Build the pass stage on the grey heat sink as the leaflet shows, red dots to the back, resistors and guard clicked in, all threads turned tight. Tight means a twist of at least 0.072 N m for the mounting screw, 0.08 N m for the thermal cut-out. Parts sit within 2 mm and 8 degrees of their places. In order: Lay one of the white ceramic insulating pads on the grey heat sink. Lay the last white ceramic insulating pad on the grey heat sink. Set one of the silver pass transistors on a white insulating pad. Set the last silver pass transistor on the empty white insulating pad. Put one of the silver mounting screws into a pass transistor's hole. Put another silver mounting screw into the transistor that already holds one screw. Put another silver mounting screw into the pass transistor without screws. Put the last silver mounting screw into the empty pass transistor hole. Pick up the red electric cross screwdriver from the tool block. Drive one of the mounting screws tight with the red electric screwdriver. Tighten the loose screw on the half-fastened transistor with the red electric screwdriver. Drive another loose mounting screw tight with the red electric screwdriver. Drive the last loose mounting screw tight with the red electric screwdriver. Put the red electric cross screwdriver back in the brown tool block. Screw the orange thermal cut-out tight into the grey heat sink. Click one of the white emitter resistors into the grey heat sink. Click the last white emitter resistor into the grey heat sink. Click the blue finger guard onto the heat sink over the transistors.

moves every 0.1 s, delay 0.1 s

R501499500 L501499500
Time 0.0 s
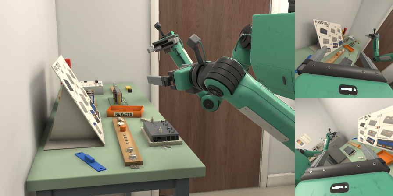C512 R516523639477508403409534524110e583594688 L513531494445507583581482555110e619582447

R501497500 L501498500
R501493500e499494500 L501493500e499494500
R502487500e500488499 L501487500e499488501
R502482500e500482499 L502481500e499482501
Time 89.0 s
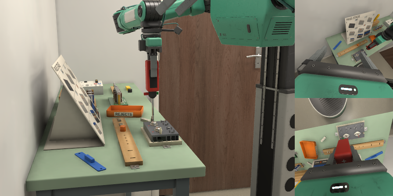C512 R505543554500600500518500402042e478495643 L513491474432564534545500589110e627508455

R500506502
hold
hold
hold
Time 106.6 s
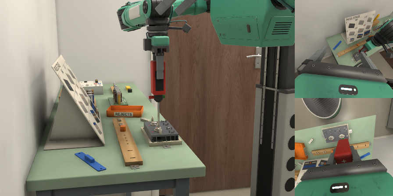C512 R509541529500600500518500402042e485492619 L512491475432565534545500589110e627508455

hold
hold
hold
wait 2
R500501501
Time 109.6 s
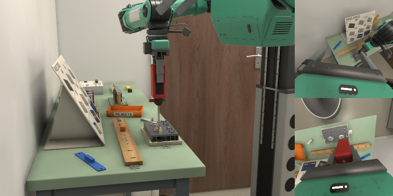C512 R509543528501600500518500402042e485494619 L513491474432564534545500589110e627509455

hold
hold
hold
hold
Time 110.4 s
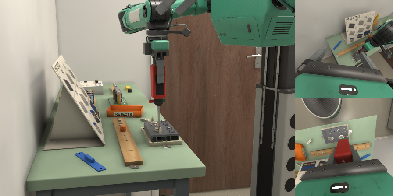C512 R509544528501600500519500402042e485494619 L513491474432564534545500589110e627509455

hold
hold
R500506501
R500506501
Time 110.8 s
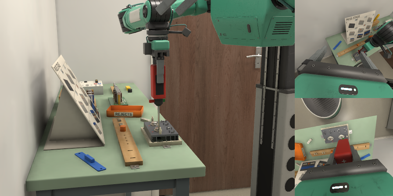C512 R509544529500600500520500402042e485494619 L513491475432564534545500589110e627508455

hold
hold
R500505502500501500500
R500503502500499500500
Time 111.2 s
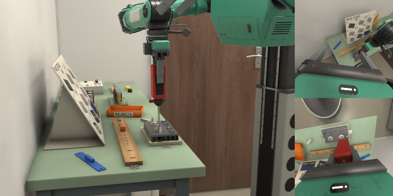C512 R509544528500600500520500402042e486494618 L513491474432564534545500589110e627509455

R500501502500498500500
R500499502500497500500
R501495502
R501489503
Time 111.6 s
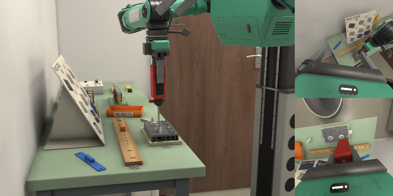C512 R509544528501600500523500403042e485494619 L512491474432565534545500589110e627509455

R499482507
R496479514
R491478528
R486480542
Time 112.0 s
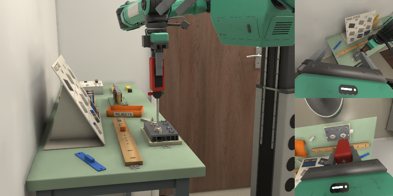C512 R507536534500600500523500403042e482490624 L513491474432564534545500589110e627508455

R482484550
R481488553500501500500
R482491553
R482493552
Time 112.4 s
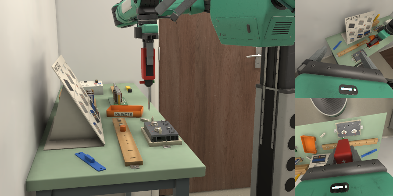C512 R500531553500600500522500402042e477488640 L512491475432564534545500589110e627508455

R482494552
R482495553
R481495553500501500500
R480495553
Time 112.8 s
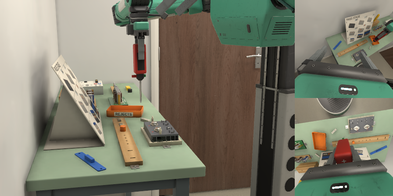C512 R493530575500600500522500402042e475487663 L512491474432564534545500589110e627508455

R479495552
R478495551
R476495550
R473495548501501500500
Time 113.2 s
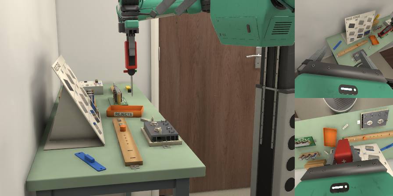C512 R484528596500600500521500402042e479485686 L512491475432564534545500589110e627508455

R471495547
R469494545
R467494543500501501500
R465494542
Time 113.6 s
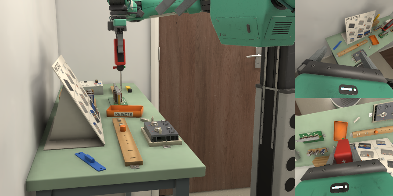C512 R471526616501600500520500402042e486482705 L512491475432564534545500589110e627509455

R464495541
R462494539
R460494536500501500500
R459494534
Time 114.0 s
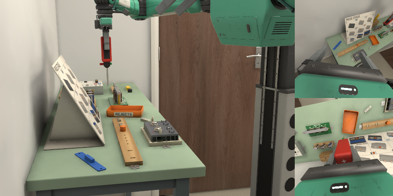C512 R452524635501600500519500402042e493480718 L512491475432565534545500589110e627509455

R458495533
R457495533
R457494532
R457494532500501501500
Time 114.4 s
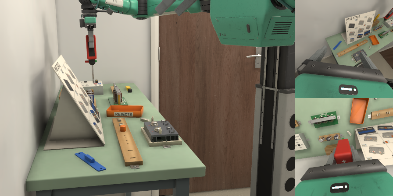C512 R436523647501600500519500402042e494479719 L512491475432565534545500589110e627509455

R457495531
R457496531e491495488
R457499531
R459502530
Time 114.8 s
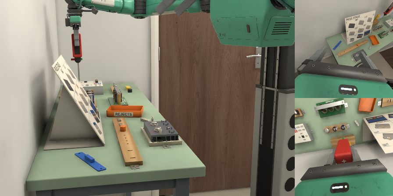C512 R417522661501600500518500402042e492478717 L512491475432565534545500589110e627509455

R466508525
R474512519
R486512510
R496509502
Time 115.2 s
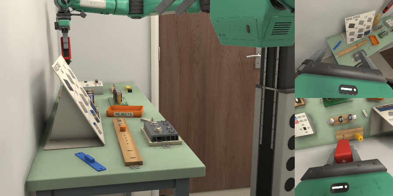C512 R403527671501600500518500402042e488478711 L512491475432565534545500589110e627509455

R501504499
R502500499
hold
hold
hold
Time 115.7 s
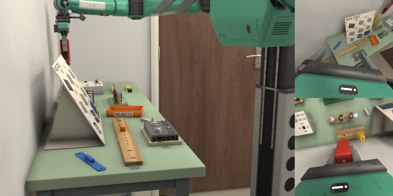C512 R403529672501600500518500402042e488479710 L512491475432565534545500589110e627509455

hold
R502498498
R503497498
R503497498
hold
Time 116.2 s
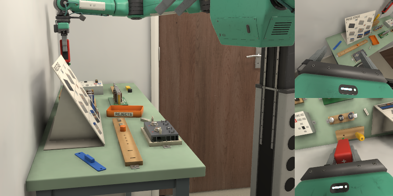C512 R403529671501600500518500402042e488479710 L512491475432565534545500589110e627509455

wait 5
R502501500
R502506500
R501510501
R501511501
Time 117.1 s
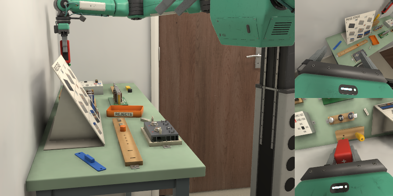C512 R403531671501600500518500402042e488480710 L512491475432565534545500589110e627509455

R501510500
R502509500
R502511500
R502515500
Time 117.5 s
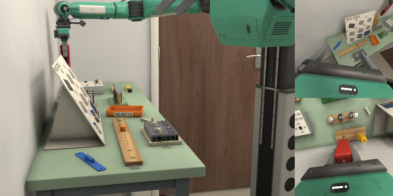C512 R403536671501600500518500402042e488481710 L512491475432565534545500589110e627509455

R501520500
R501523501
R501522500
R502517500
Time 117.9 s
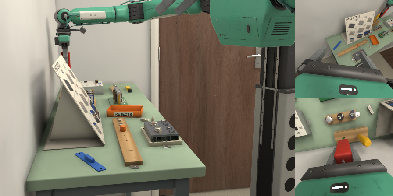C512 R403547671501600500518500402042e488486709 L512491475432565534545500589110e627509455

R502511500
R502505500
R501501500
R501499500
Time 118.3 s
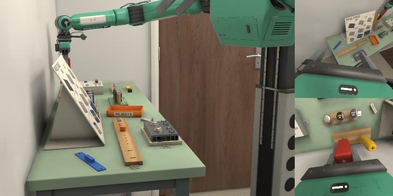C512 R403552671501600500518500402042e488487708 L512491475432565534545500589110e627509455

R501498500500500501500
hold
hold
hold
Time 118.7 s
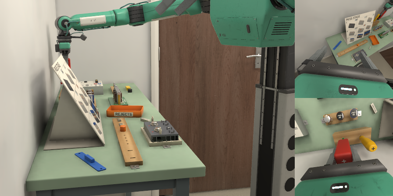C512 R403552671501600500518500402042e488487708 L512491475432565534545500589110e627509455

hold
R501499500500500501520
hold
R502499500
hold
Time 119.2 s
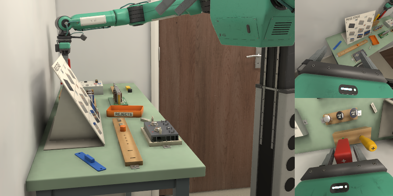C512 R403552671500600500518500402062e488487709 L512491475432565534545500589110e627509455

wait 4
R501499501
hold
hold
hold
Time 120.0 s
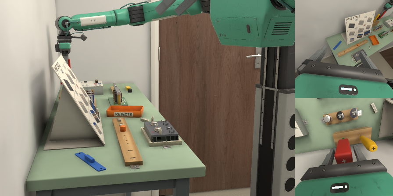C512 R403552671500600500518500402062e488487709 L512491475432565534545500589110e627509455

R501488500
R501476500
R502464500
R503460499500500500478
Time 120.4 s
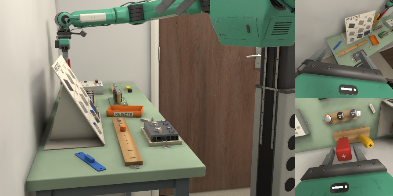C512 R403546671500600500518500402062e488486709 L512491475432565534545500589110e627509455

R507465491
R514477480500498499500
R521490467500496499500
R526501459500495500500
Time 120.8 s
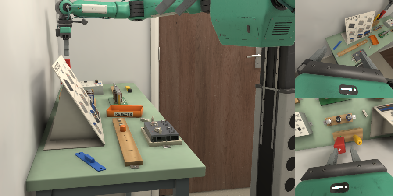C512 R407534666501600500520500402040e489481711 L512491475432565534545500589110e627509455

R529508456500495500500
R529512457500495500500
R529514457500494500500
R529515457500494500500
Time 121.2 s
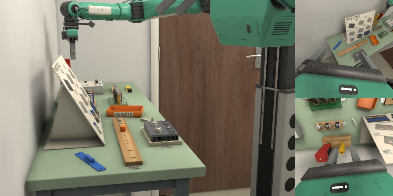C512 R420538644500600501529501404040e488484709 L512491475432565534545500589110e627509455

R528515458499494499500
R528516457499494499500e492506482
R528516458500494500500e492507480
R529515457500495500500
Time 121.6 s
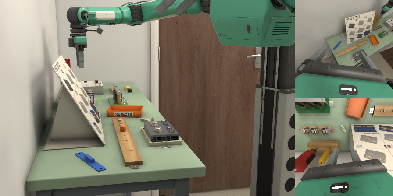C512 R429545628500600500536500407040e486487704 L512491475432565534545500589110e627509455

R529516458500495500500
R528515458499494500500
R528515458499494500500
R528515459500494500500
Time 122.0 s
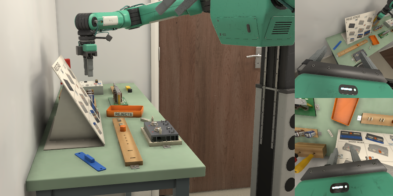C512 R441551610500600500544500410040e483491695 L512491475432565534545500589110e627508455

R528516458500494500500
R528516458500495500500
R528515458500495500500
R528515458500494500500
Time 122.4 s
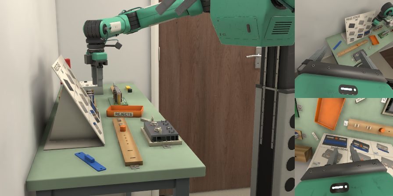C512 R454559589500600501552501414040e480498679 L512491475432565534545500589110e627508455

R528515458499494500500
R528516459499494500500
R528517459500494500500
R528518459500495500500
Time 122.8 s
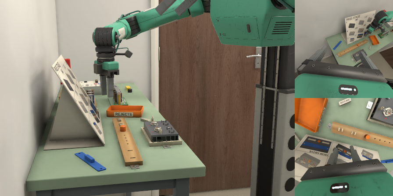C512 R464566573500600501558500419040e479501667 L512491474432565534545500589110e627508455

R527519460500495500500
R525522463499495500500
R521524469499497500500
R516524478
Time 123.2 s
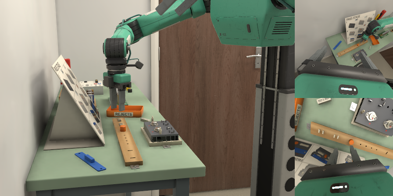C512 R475575556500600501564500423040e481507650 L513491474432565534545500589110e627508455

R509519488
R504513497
R501506501
hold
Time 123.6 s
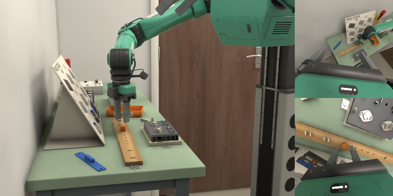C512 R478583551500600501564500423040e484511643 L512491474432565534545500589110e627508455

hold
hold
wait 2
R499499503
hold
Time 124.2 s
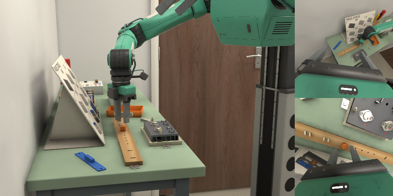C512 R478583551500600500564500423040e484511643 L513491474432564534545500589110e627508455

hold
hold
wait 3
R502503501
R502507500500499500500
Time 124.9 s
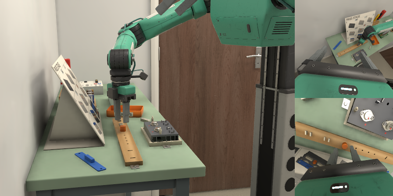C512 R478583551500600500564500423040e484511643 L512491474432564534545500589110e627508455

R503511500
R502512500
R502510501
R501506501
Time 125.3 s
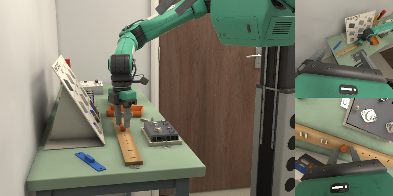C512 R478588551500600501565500424040e485513642 L513491474432564534545500589110e627508455

R500503502
hold
hold
R501499501500500500478
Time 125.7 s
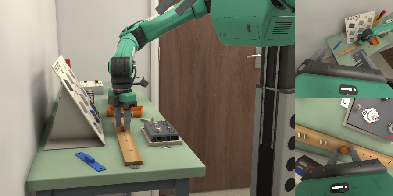C512 R478589551500600500565500424040e486514642 L512491474432564534545500589110e627508455

hold
hold
hold
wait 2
R500493501
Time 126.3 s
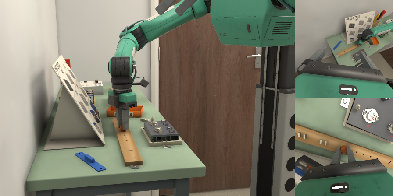C512 R479589551501600501565500424021e486514642 L512491474432564534545500589110e627508455

R502487501
R508483500500497500500
R516482498500492500500
R529481496500487500500
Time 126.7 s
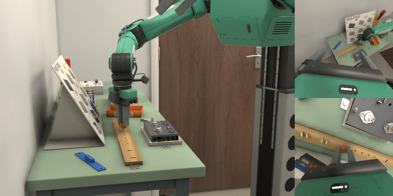C512 R480585550500600501566500425021e485512642 L512491474432564534545500589110e627508455

R540483493500484500500
R546486492500482500500
R547489492500482500500
R548491492500482499500
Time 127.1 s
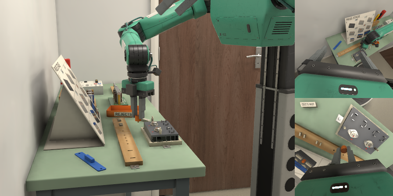C512 R497578547500600501583501444021e485510637 L513491474432564534545500589110e627508455

R546494493500483499500e507505483
R538499495500487500500
R528503496500492500500
R514505498
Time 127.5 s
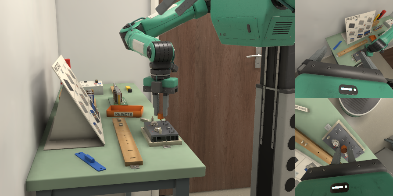C512 R513576544500600501593500462021e487511632 L513491474432564534545500589110e627508455

R506506500
R501504502
R500501502499500500500
hold
